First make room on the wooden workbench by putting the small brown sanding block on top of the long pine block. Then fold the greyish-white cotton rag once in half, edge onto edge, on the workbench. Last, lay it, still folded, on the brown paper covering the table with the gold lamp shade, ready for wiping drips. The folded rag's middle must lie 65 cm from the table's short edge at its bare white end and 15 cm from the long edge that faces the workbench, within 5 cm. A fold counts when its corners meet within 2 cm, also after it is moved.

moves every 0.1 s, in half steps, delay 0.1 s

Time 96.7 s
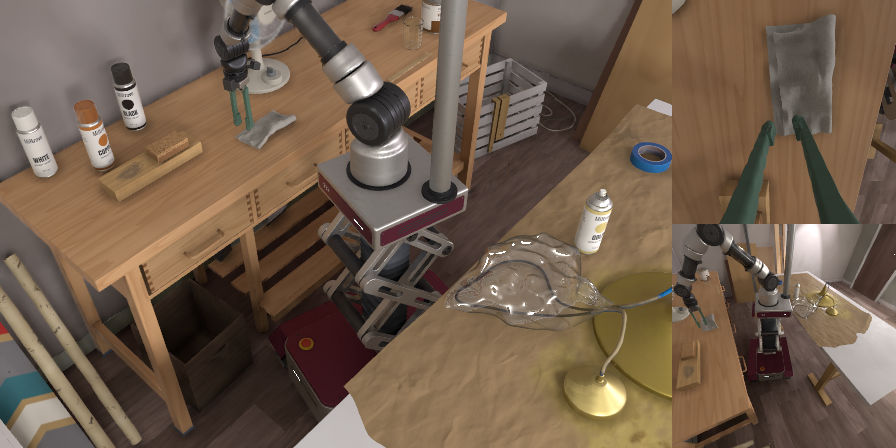C544 R420807674501600500587499451026e462672637

hold
hold
R506500503500494502500
R511498509500486502500
R518498518500472500500
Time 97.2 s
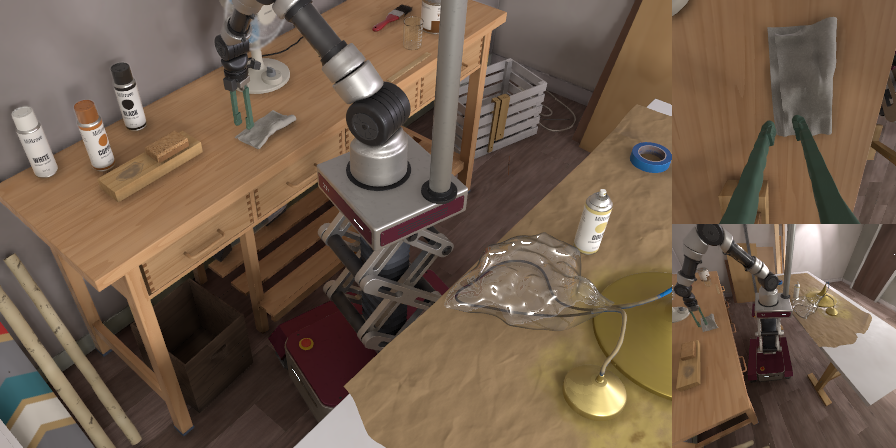C544 R421807675500600500590500456026e463672638

R525498523500460500500
R533498528498446500500
R540498534500436500503
R542498537500432500500
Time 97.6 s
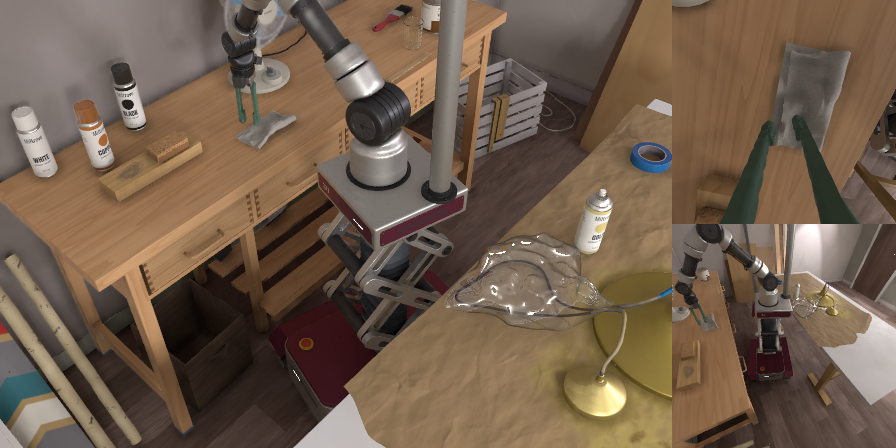C544 R426806679500600500599500487026e469671645

R542498537500430500500
R543498539500430500500
R543498539500430500500e526506531
R542498537500432500500e528508531
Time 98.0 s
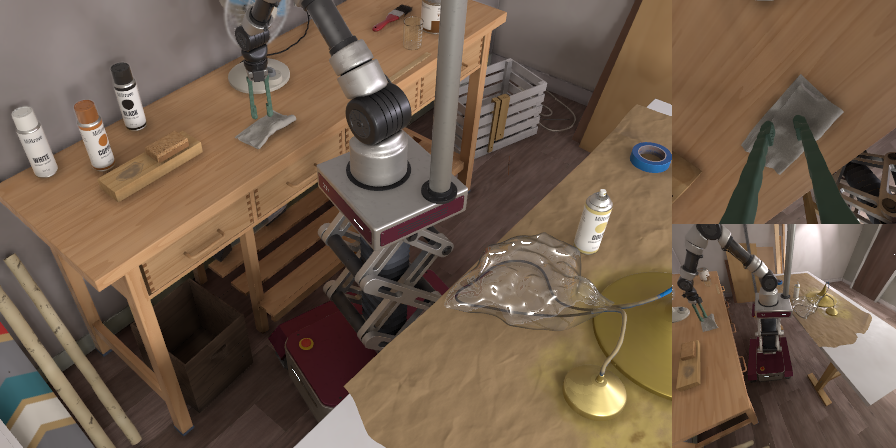C544 R435806687500600500592500538029e479671654

R540498536500434500503
R536504532500444500500
R529510527500458500500
R520516520500474500500
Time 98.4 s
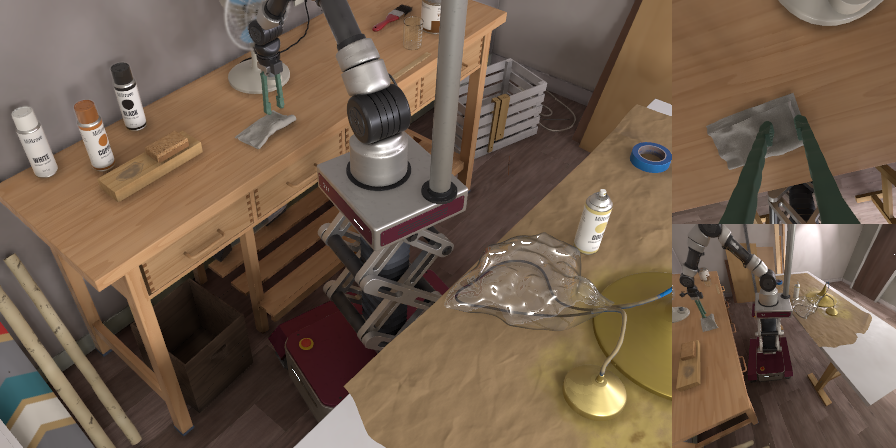C544 R443806694500600500567500574032e488673661

R513514513500486500500
R509508505500494500500
hold
R502500502
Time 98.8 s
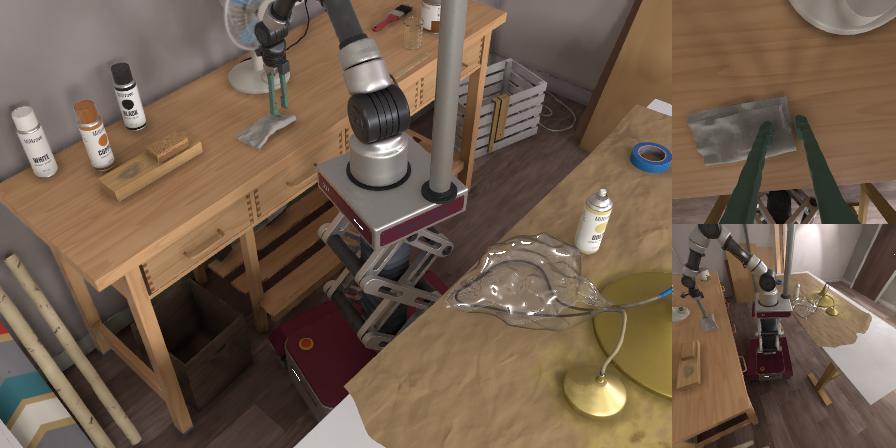C544 R445809696500600500559500581032e489674663

hold
hold
R504504498498502500500
R506506495496502502500
R506508495496504502500
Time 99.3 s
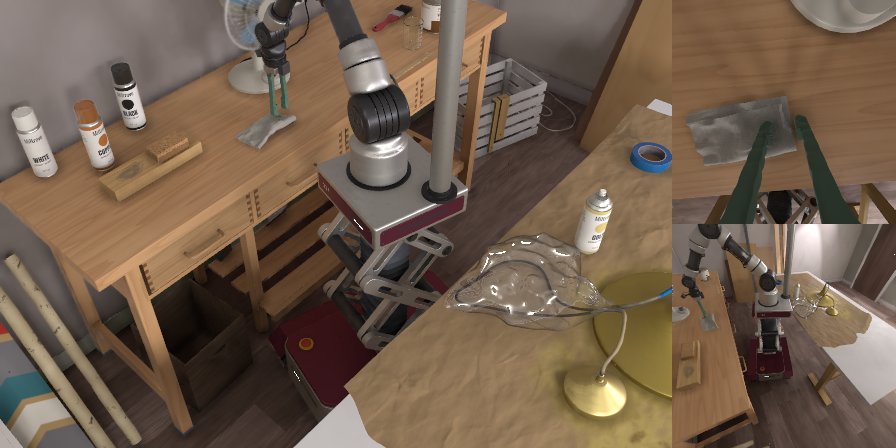C544 R446810696499600499560502580032e489675664

R506508497496504502500
R504510500
R502510502
R502510502
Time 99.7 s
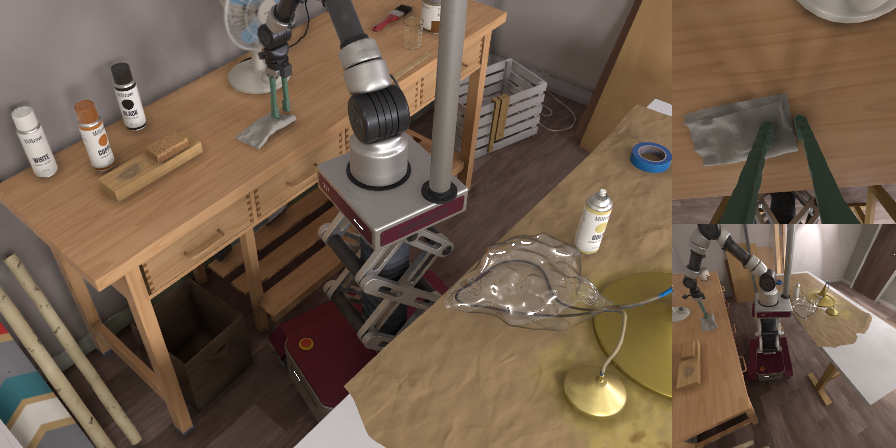C544 R446812695498600497561503579032e490676665

R502510500
R502512500
R502512502
R502510502
